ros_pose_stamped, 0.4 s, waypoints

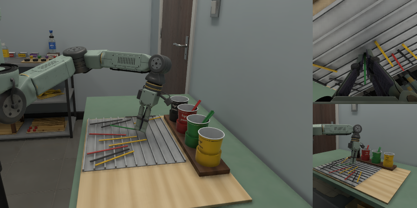R 665 84 55, -27 -9 -96, -44 -87 21, 6. Base. Camera 539 -736 455, 20 92 -35, 98 -20 4
pose: {position: {x: 0.6651, y: 0.0844, z: 0.0552}, orientation: {x: 0.960, y: -0.239, z: -0.122, w: 0.078}}
gripper: {position: 0.0062}
base: {forward: 0.0000, left: 0.0000, turn_left: 0.000}

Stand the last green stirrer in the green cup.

pose: {position: {x: 0.6653, y: 0.0839, z: 0.0728}, orientation: {x: 0.960, y: -0.239, z: -0.122, w: 0.079}}
gripper: {position: 0.0078}
base: {forward: -0.0001, left: -0.0002, turn_left: 0.000}
